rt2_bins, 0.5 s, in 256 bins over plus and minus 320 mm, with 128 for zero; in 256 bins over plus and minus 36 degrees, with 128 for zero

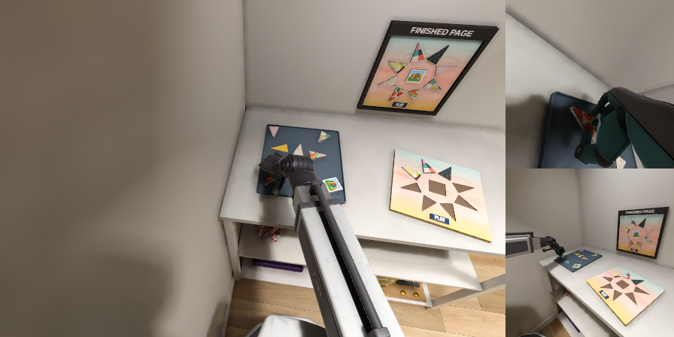R 541 399 30, 31 -8 -95, 26 97 0, 12, tips 17 25 104, 17 71 105, 6 33 77, -8 30 70, -17 31 62. Base. Camera 20 208 770, 55 29 -78, 48 -88 0

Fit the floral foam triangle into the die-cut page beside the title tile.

0 138 98 130 156 134 128 230 128 128 128 128 128 128 128 128 128 128 128 128 128 128 128 128 128 128
